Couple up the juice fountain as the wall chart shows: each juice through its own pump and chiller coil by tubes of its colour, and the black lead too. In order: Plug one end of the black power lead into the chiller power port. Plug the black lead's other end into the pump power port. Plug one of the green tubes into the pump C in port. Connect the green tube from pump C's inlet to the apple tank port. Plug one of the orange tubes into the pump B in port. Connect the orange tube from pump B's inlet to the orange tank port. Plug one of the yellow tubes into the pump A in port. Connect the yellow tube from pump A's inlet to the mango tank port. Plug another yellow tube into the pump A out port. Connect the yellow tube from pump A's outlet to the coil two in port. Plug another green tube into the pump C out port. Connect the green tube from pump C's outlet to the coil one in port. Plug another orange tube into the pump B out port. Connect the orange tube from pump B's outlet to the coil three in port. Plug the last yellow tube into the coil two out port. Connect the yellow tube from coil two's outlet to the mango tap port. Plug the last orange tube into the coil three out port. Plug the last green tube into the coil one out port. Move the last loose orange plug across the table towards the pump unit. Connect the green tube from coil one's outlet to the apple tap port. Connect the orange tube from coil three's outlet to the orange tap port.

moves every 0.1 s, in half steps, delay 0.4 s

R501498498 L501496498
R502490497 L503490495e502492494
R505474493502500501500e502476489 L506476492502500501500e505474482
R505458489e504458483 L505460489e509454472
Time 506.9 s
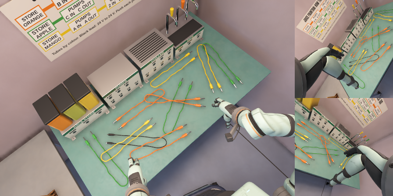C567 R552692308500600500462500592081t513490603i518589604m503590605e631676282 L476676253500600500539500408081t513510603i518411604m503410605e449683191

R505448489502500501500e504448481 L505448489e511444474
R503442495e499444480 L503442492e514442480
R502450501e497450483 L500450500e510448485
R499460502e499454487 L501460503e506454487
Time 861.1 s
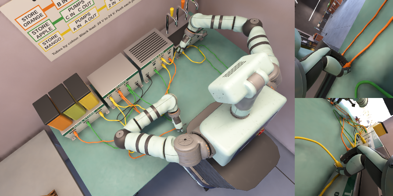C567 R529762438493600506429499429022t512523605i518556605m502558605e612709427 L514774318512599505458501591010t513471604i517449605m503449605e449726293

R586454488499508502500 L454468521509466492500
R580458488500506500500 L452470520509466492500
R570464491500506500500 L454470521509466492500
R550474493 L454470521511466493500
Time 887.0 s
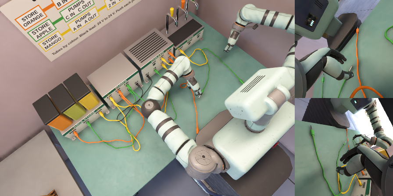C567 R590746423489599505451499413019t513523604i518555605m503556605e662693401 L536757364508599507432501574039t513486605i517435605m503435605e480709320

R481512445498464499500 L437484463498464499500
R479512447500464500500 L439486464500464500500
R481512445500464500500 L437486466500464500500
R481512445500464500500 L437486466498466499500
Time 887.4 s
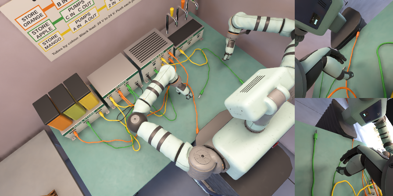C567 R586750412488599502478500403019t513523604i518555605m503556605e658698404 L522754357506599509415500552039t513486605i517435605m503435605e466708305

R479510447500464500500 L437484466500466500500
R481512445500466500500 L437484466500464500500e485476425
R481512445500466500500 L437486466500464500500
R481512445498464499500 L437486466500466500500
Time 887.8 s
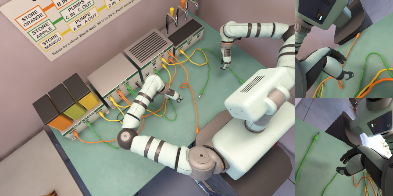C567 R581753400489599499506499400019t513523604i518555605m503556605e652703407 L507751349504599511403501526039t513486605i517435605m503435605e457706287

R479512447498464499500 L439486464500466500500
R481512448500464500500 L437484466500464500500
R482512446500464500500 L439484467500464500500
R481512445500464500500 L440484466499466502500
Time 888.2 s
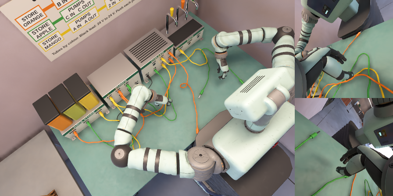C567 R577756388490599496533500406019t513523604i518555605m503556605e642708410 L493748342501599512400501499039t513486605i517435605m503435605e453701269

R481512445500464500500 L439484467499466502500
R481512448500466500500 L439486467500464500500
R483512449499466502500 L443486468500466500500
R484510450499468502500 L449486471500470500500
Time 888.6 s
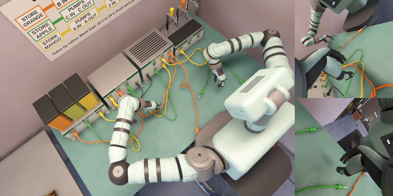C567 R572760376492599493558499419019t513523604i518555605m503556605e629714412 L478745335498599512404502471039t513486605i517435605m503435605e454697254

R488506464500476500500 L463490479502478501500
R492504478500486500500 L477492486500486503500
R498502490500492500500 L489494494
L498496499500498500500
